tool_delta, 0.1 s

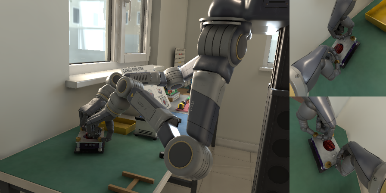R -201 349 910, -7 99 -9, -69 -11 -71, 0, tips 16 42 103, 20 51 105, 7 45 63, -10 43 56, -22 42 51. L -139 344 810, 0 100 0, 94 0 -35, 1, tips 14 -35 106, 21 -58 108, 7 -45 70, -10 -42 62, -21 -40 56. Base. Camera 386, 1 21 98, 100 -5 0

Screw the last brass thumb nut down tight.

R499494515503500500500t502504500i501494499m500499500r500500500l500500501 L498499501500500500499t500488495i500511494m500500500r500500500l500500500 B500500500
